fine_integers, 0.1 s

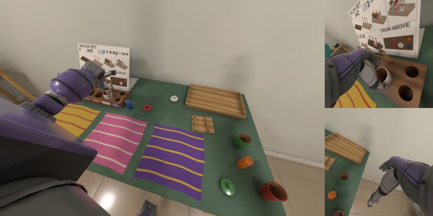R 477 -329 312, 0 0 -100, 100 0 0, 96, tips 15 -12 123, 21 106 124, 4 106 125, -13 107 122. L 450 615 89, 0 1 -100, -43 -90 0, 64, tips 15 -7 125, 24 -86 126, 6 -86 125, -10 -40 66. Base. Head 28 48. Camera 136 37 539, 59 31 -74, 47 -88 0
47684,-32906,31229,-22226,-22199,-24,9600,1496,-1204,12306,2110,10565,12424,395,10633,12532,-1254,10669,12162,45036,61534,8900,-30582,6962,12,6351,1530,-738,12457,2414,-8602,12562,600,-8575,12544,-1004,-4022,6605,0,0,0,4903,8391

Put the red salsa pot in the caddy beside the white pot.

47675,-32916,31233,-22226,-22199,-26,9600,1492,-1200,12307,2112,10562,12425,393,10631,12533,-1256,10666,12164,45036,61532,12900,-30591,6973,3,6353,1527,-718,12458,2411,-8622,12562,596,-8595,12547,-1019,-4027,6528,-1,-2,0,4906,8385
